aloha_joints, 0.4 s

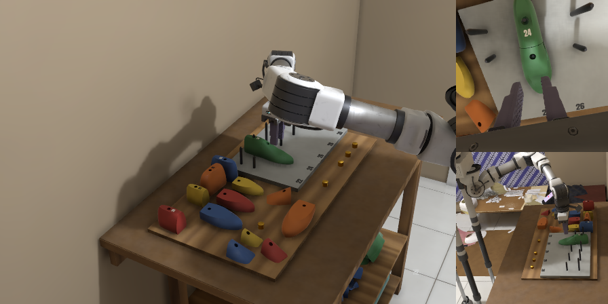R joints -26 107 103 98 77 75 -66, 740 -192 103, 5 0 -100, -5 -100 0, 26. Torso joints 630. Base. Camera 199 1065 928, 41 -74 -54, -89 -46 -4
[-0.454, 1.862, 1.793, 1.710, 1.349, 1.301, -1.146, 0.23, 0.630, 0.000, 0.000, 0.000]

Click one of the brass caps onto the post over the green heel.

[-0.614, 1.885, 1.753, 2.124, 1.511, 1.241, -1.430, 0.23, 0.631, 0.000, 0.000, 0.000]
